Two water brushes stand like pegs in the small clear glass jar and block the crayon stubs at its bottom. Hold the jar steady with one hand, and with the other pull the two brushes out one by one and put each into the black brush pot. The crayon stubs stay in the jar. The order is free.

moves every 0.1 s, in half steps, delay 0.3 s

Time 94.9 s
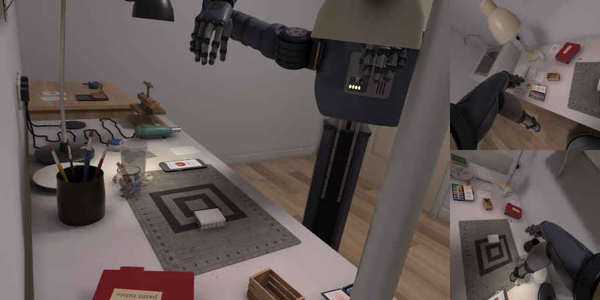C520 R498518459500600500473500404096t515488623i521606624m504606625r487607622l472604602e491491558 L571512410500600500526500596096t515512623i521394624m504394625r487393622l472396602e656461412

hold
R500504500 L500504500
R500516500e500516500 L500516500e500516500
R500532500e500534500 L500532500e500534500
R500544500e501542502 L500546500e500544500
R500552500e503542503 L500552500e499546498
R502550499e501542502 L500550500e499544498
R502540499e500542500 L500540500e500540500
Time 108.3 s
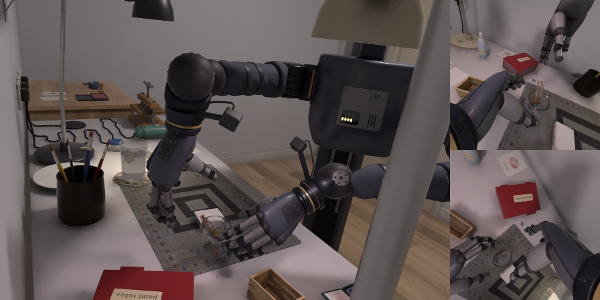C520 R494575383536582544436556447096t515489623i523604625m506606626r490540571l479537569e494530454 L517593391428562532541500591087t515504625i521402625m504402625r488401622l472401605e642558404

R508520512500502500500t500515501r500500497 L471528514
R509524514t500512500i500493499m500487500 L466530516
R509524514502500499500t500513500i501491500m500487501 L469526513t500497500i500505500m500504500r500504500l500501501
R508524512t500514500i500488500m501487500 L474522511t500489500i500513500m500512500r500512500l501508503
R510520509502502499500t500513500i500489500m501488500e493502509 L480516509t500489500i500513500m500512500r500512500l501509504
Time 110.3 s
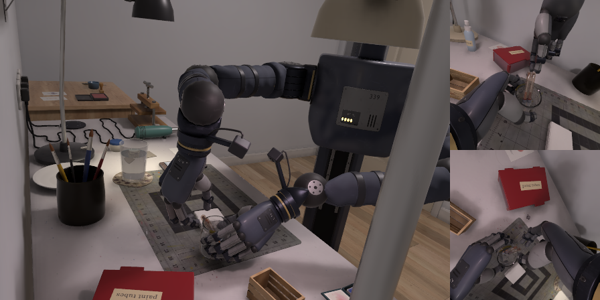C520 R498586389536581546434557451022t515529624i523566625m506566625r490540566l479539559e490535459 L507602396428562532541500591057t516491625i521420625m504419625r487422622l473423609e632563409

Rt500505500i500495500m500495500
Rt500504500i500495500m500495500
Rt500505500i500495500m500494500
Rt500505500i500494500m500495500 Lt500479497
Rt500500499i499499500m500494500
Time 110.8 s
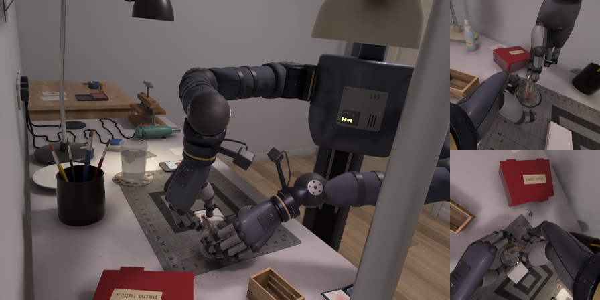C520 R500589391535581547433557453010t515535625i524560626m506559626r490540566l479539560e489536460 L507602396428562532541500591057t516491625i521420625m504419625r487422622l473423609e632563409

Rt500504499i499498499m500499499
Rt501509497i498496498m500498498r500500498l500500498
Rt501510497r500500497l501500497
Ri499495498
Ri499494498m499498499r500500497l501501497
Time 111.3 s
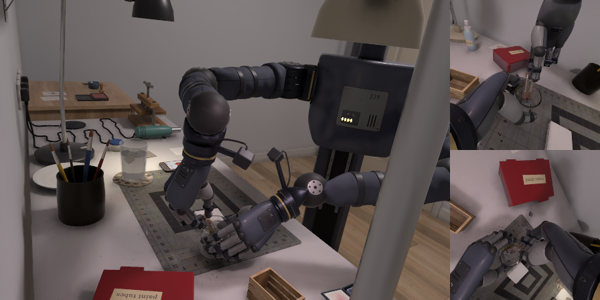C520 R500589391535581547433557453003t515537625i524557626m507553625r490540566l479539560e489536460 L507602396428562532541500591057t515491624i521420625m504419625r487422622l473423609e632563409

R497490499r500500497
R494474494l500500498
R495456493495500504500r500500497l500500498 Lt499479498r501503499
R499442498487500511500
R501432504481500517500r500501497l500501498
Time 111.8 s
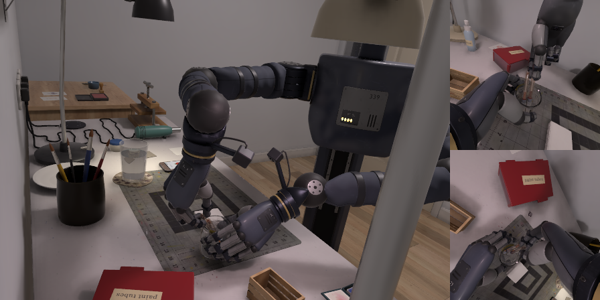C520 R500588390535581547433557453001t514539624i524557626m506553624r490540561l479540555e489536460 L507602396428562532541500591057t516491624i521419625m504419625r487422622l473423609e632563409

R505424507478500521500 L500500500
R506424506476500521500
R506430504477500519500t503507498i499493498r500501499l500501499e487468524
R503444503482500515500e491472518
R501460502488500508500
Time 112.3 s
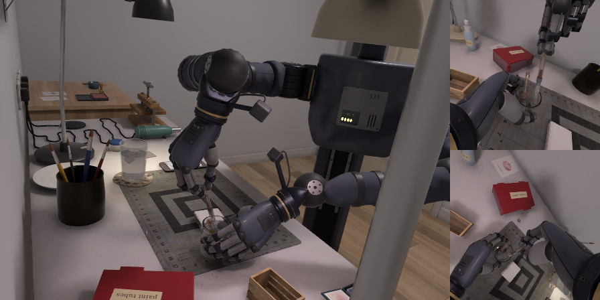C520 R499570390523592533426538445001t514539624i524557626m506552624r490541558l478541553e486530464 L507602396428562532541500591057t515491624i521420625m504419625r488422621l473423609e632563410

R500478500493500505500r499501499
hold
hold
Rt503508498i498492497r500501499l500500499
hold
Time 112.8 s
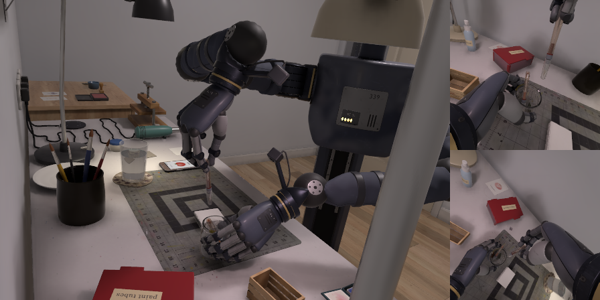C520 R500559390513597520422522441000t514539624i525556626m506552624r490542557l478542552e484524469 L507602396428562532541500591057t515491624i521420625m504419625r488422621l473423609e632563410

R489498506500502500500
R469496513499504503500t503509497
R444494522495506504500i497492497
R424490531493506505500
R413490535494508506500
R411490536494508506500t503509497i498491496e478500552
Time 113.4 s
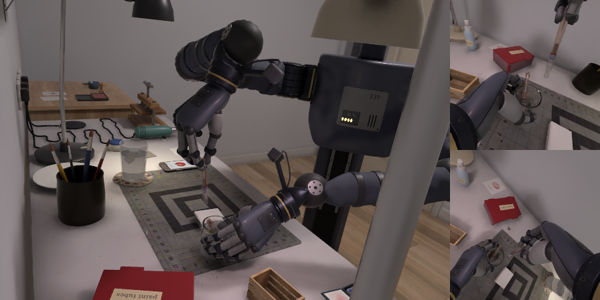C520 R496559391512597520421522442000t514539624i525556626m506552624r490543556l478542551e483524470 L507602396428562532541500591057t515491624i521420625m504419625r488422621l473423609e632563410

R410490534494508506500e481498554
R411490536494508506500t503510497i498490496
R411492536494508506500
R408494533494510506500
R409496530492510507500
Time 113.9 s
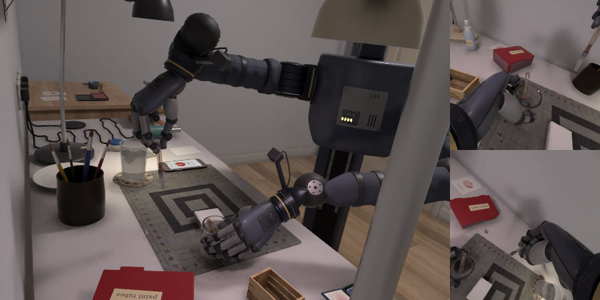C520 R473556400508599513416514447000t514539624i524557625m506552624r490543556l478542551e477525485 L507602396428562532541500591057t515491624i521420625m504419625r488422621l473423609e632563410

R409500530492508507500
R410502528494508506500
R418502525494508506500
R435502519493506505500e497498516 Lr500502500
R455502512497504503500e500496511 Le499496498
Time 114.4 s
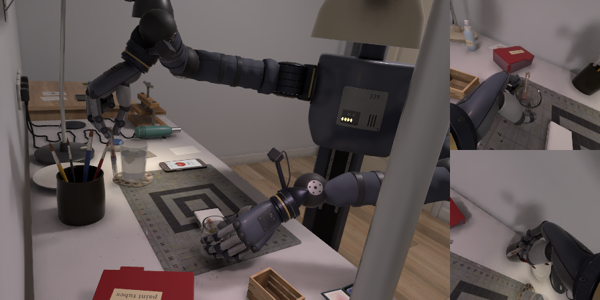C520 R447555410503600506412506454000t514540624i524557626m506552624r490543556l478542551e474527496 L507602396428562532541500591057t515491624i521420625m504419625r488422621l473423609e632563410

R475500507499502503500
Rm501500500
hold
hold
R500500500
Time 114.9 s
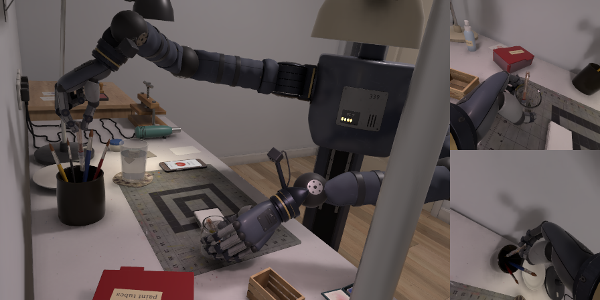C520 R431555414500600502409501458000t514540624i524557626m506552624r490543556l478542551e473527499 L507602396428562532541500591057t515491624i521420625m504419625r488421621l473423609e632563409

R500504500t504506498i498492497m500501501
R501524502 Lt501479497i500511498
R501548504503500501500
R502564506t503507498
R502572506503500501500
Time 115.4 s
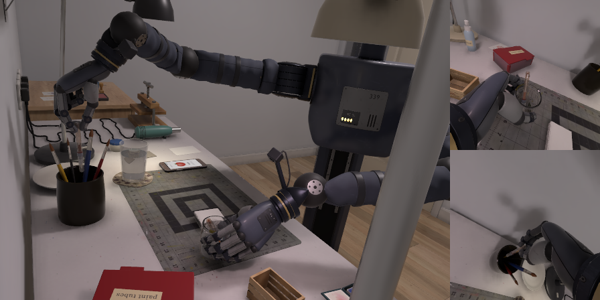C520 R431556414500600502409501458000t515539624i524557626m506553625r490543556l478542551e473527500 L507602396428562532541500591057t515491624i521420625m504419625r487421622l473423609e632563409

R503574508504500501500
R503570508
R502554506t503508497i498491497
R501538504
R501528502
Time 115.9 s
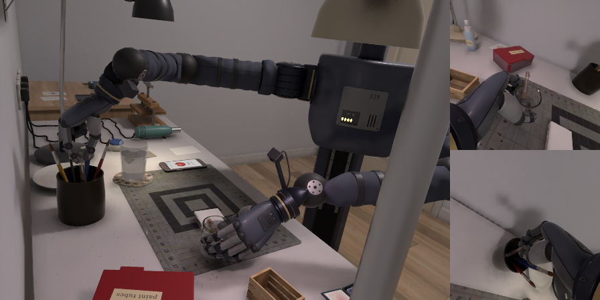C520 R431575416499600506409501458001t515539624i524557626m506553625r490543556l478542551e473532503 L507602396428562532541500591057t515491624i521420625m504419625r488421621l473423609e632563409

R501522502502500499500t502506498i498493497m499500500
R501514502t501502500i499498499m499500500
Rt500499500i500501500m500501500
Rt500498500i500502500m501503500
Rt500497500i500503500m501504500
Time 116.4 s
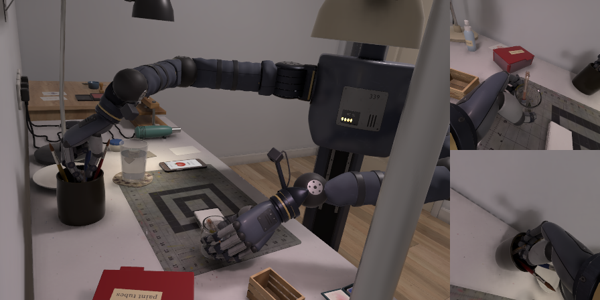C520 R431585417500600506409502458001t515539624i524557626m506553625r490543556l478542551e473535504 L507602396428562532541500591057t515491624i521420625m504419625r488421621l473423609e632563409

Rt500496500i500504500m500505500
Rt501494500i500506499m500509500r500498504l501499504
Ri500503499r500499504l500499503
Ri500501500m500505501r500498507l501498506
Rm500501501l500500503
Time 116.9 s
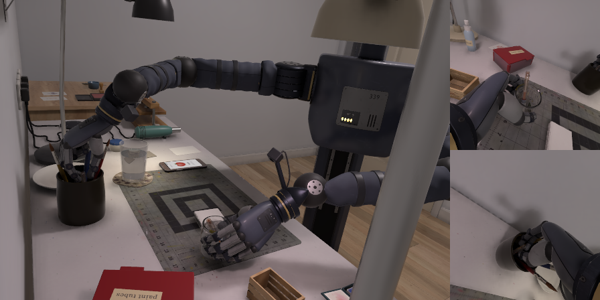C520 R431585417500600506409502458009t514535624i524561626m506557625r490543556l478542551e473535504 L507602396428562532541500591057t515491624i521420625m504419625r488421621l473423609e632563409

Rt500499500r500500504l500500503
Rr500500502l500500502
Rr500500502
hold
Rr500500501l501500501
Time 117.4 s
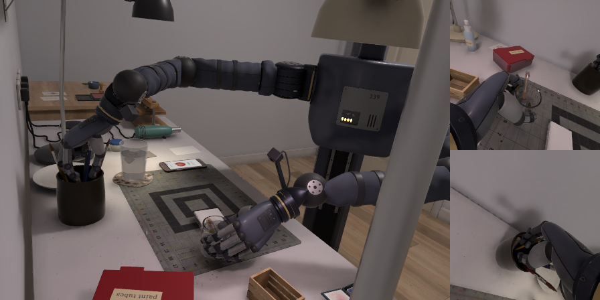C520 R431585417499600506409502458018t515531624i524563625m506563626r490541564l478540557e473535504 L507602396428562532541500591057t515491624i521420625m504419625r488421621l473423609e632563409

R500494500r500500501
R501470497
R508446493l500499501e501482491 Lt502479498e500498500
R535442485508500497500
R564448477513500493500t500496501i499503500m500504500
R583466466518502490500
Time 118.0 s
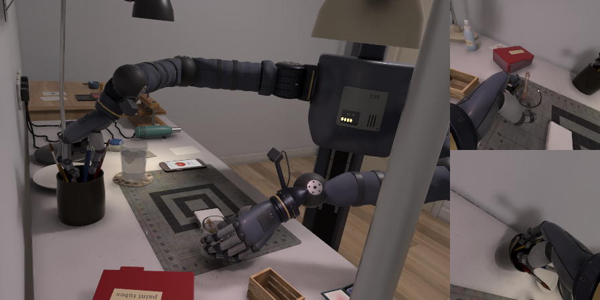C520 R431581417500600506409502458018t515531624i524563625m506563626r490540566l479540559e473534503 L507602396428562532541500591057t515491624i521420625m504419625r488421621l473423609e632563409

R595484458521502486500t500497500
R597498451521502486500i500501500
R595506445521502486500e529486413
R592510442521500486500
R591508440519500487500
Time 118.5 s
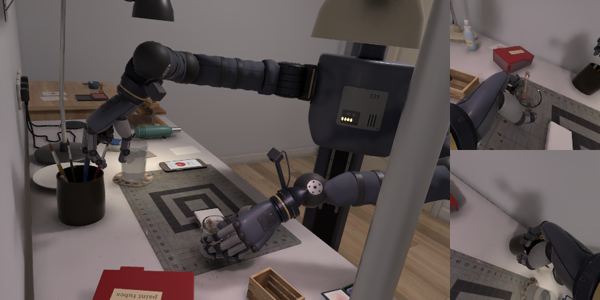C520 R452571408508598520410516460025t515527625i523566625m506567626r490540566l478539560e475530491 L507602396428562532541500591057t516491624i521420625m504419625r488422622l473423609e632563409

R591512440519502487500 Lt500479498m501506499
R592512442521502486500
R592512442521502486500
R589514445519500487500
R580524461516500490500e566504434
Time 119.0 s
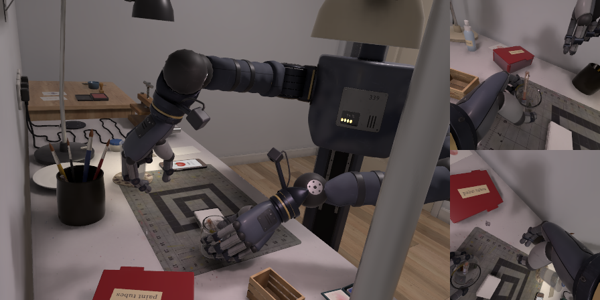C520 R478574392521590537412535466025t515527624i523566625m506567626r490540566l478539560e485528466 L507602396428562532541500591057t516491624i521420625m504419625r488422622l473423609e632563409

R565532479510502492500
R540534499505500496500
R519530512
R507518513
hold
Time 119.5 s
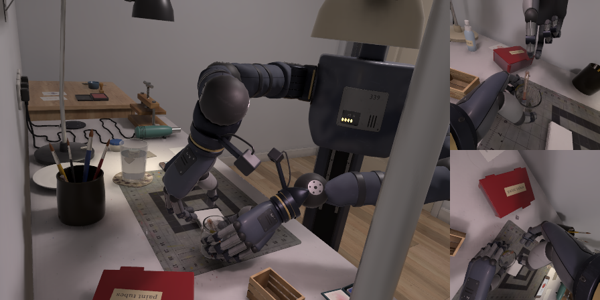C520 R500580382530581550416548473025t515527624i523566625m506567626r490540566l478539560e503530446 L508602396428562532541500591057t516491624i521420625m504419625r488422622l473423609e632563409

hold
hold
R501502502501506502500
R501504504504514505500
R503508503505516507500
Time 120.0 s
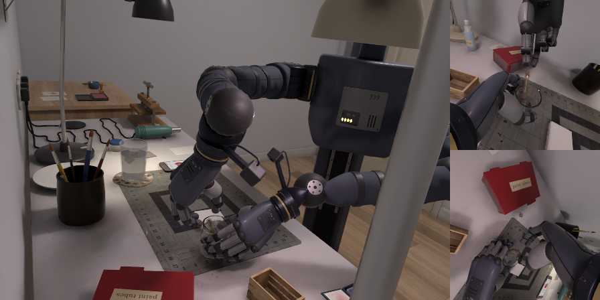C520 R501583384530581550417548473025t515527624i523566625m506567626r490540566l478539560e501533447 L507602396428562532541500591057t516491624i521420625m504419625r488422622l473423609e632563409

R505512507505516507500
R506518511504512505500
R509522514t500504500i500496500m500495500
R509522514i500495500
R508518512t500504500i500495500m500494500 Lt499479498r500503500
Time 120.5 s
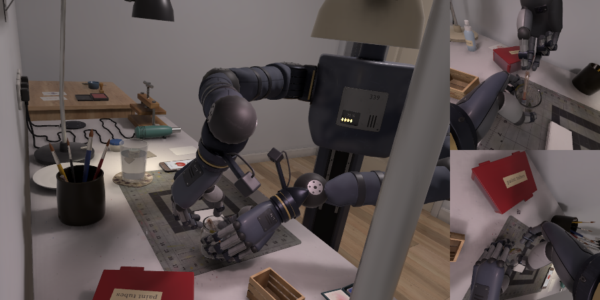C520 R502585385532581549412544485025t515527624i523566625m506567626r490540566l478539560e502534446 L507602396428562532541500591057t516491624i521420625m504419625r488422622l473423609e632563409

Rt500504500i500494500m500494500
R501502502i500495500m500494500
Rt500504500i500494500m500494500
Rt500504500i500494499m500494499
Rt500504500i500494499m500494499
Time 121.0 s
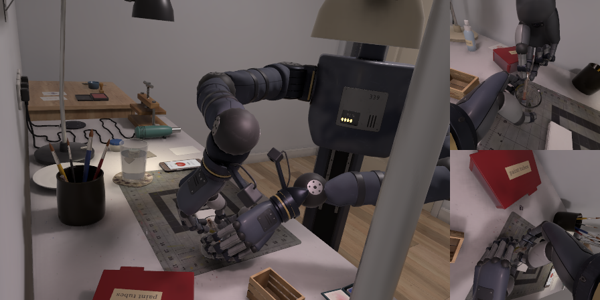C520 R504590388533581549411544486012t515532624i524559626m506559626r490540566l478539560e500537448 L507602396428562532541500591057t515491624i521420625m504419625r487422622l473423609e632563409

Rt500501500i500499500m500499500
Rt500505498i499499499m500498498r500500499l501500499
Rt501510496i499497498m499496497r500500497l501500497
Rt501511496i499495498m499495497
Rr500500497l501500497
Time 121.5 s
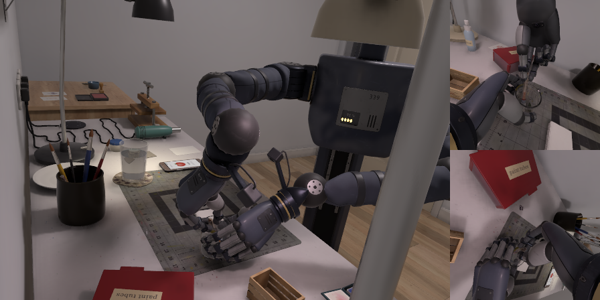C520 R504590388533581549411544486005t515534625i524554625m507554626r490540566l478539560e500537448 L507602396428562532541500591057t515491624i521420625m504419625r487422622l473423609e632563409

R500496500t500507498i499496499r500500497l501501497
R496482495t500505499i499498500m500497499e504480494
R495466491497502503500i499498499r500500497l500500498e502466495
R498448494490502508500l500500498e492456507
R503438501481500513500t500507498i499496498m500496498r500501497l500500498e476448523
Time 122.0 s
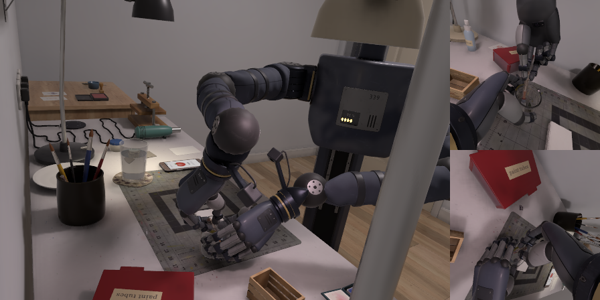C520 R504589388533581549411544486002t516537624i524553625m506554625r490540562l479539555e500537448 L507602396428562532541500591057t515491624i521420625m504419625r487422622l473423609e632563409

R502428506476500517500e472438533
R503422508474500518500e475436537
R504426505476500515500r500501498l500501499
R504434505478500514500e486460526
R503452503485500512500e494462519
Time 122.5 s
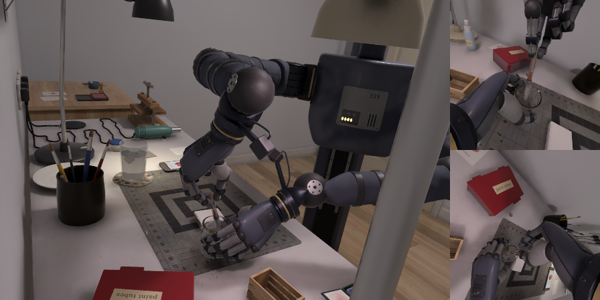C520 R503573387523590536407531481002t516537624i523553625m506554625r490541558l479540553e497524452 L507602396428562532541500591057t515491624i521420625m505419625r487422622l473423609e632563409

R501470502492500507500t499507498r499501499l500501499e498472513 Lt501478498i500511499m500506499r500503499
R500486500
R500496500498500501500t499508498
Rm500495498
Rr500501500
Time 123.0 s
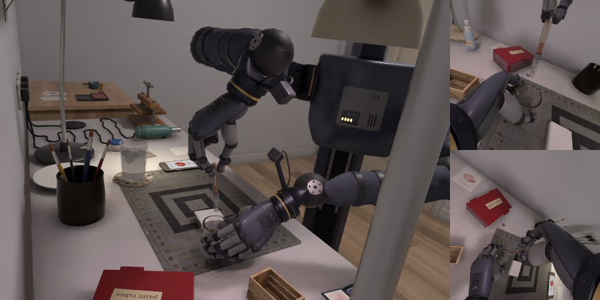C520 R503560387513597521404518477002t515537624i523553625m506554625r490542556l478541551e494512459 L507602396428562532541500591057t515491624i521420625m504419625r487422621l473423609e632563409

R496498501t500508497i499495499
R474498505500498500500
R446494509497496499500t499509497
R420492514494494500500
R402492518494494500500
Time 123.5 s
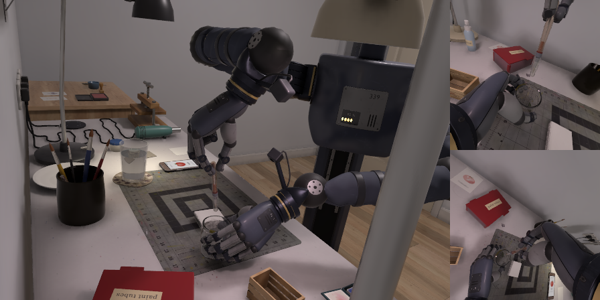C520 R502560387513597521404517477002t515537624i523553625m506554625r490543556l478541551e493512459 L507602396428562532541500591057t515491624i522420625m504419625r487422621l473423609e632563409

R397490520494492500500m500494498e468504547
R397490520494492500500t500510497e472500548
R397490520494492500500
R395492520494494502500
R396492524494494502500
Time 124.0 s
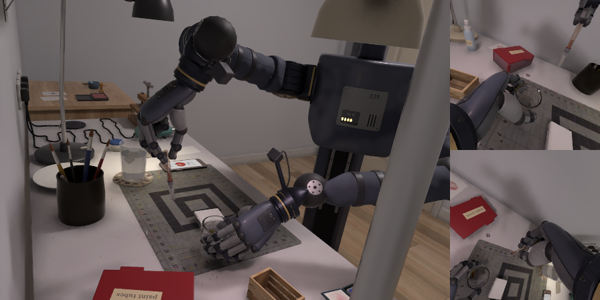C520 R477557391512598517406517470002t515537624i523553625m506554626r490543556l478541551e485514470 L507602396428562532541500591057t515491624i521420625m504419625r487422621l473423609e632563409

R399494532494494500500
R405496542494496500500e481506543
R411498553496496501500
R420500562
R433504562
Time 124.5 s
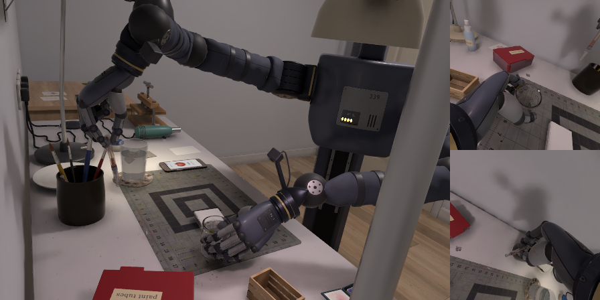C520 R449556399511599512408515463001t515537624i523553625m506554626r490543556l478541551e480516480 L507602396428562532541500591057t515491624i521420625m504419625r487422621l473423609e632563409

R451502547
R470500530
R486500515
hold
hold
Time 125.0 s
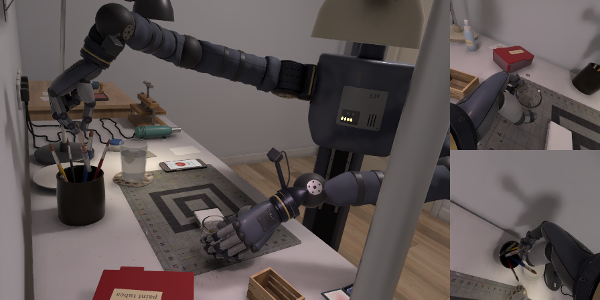C520 R430556414511599511409514462001t515537624i523553625m506554626r490543556l478541551e476519492 L507602396428562532541500591057t515491624i522420625m504419625r487422621l473423609e632563409

hold
hold
R505524502501500502500
R506550504503500501500
R505566509503498501500
R507572508503498501500e496516518
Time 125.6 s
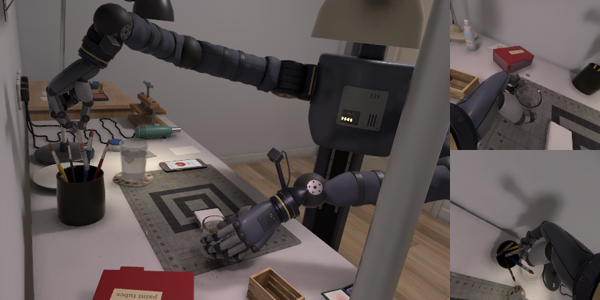C520 R429557415510599511409514462001t515537624i523553625m506554626r490543556l478541551e475519493 L507602396428562532541500591057t515491624i522420625m504419625r487422621l473423609e632563409

R508574510503498501500
R507566508501498502500
R506554506
R504538505
R504528505
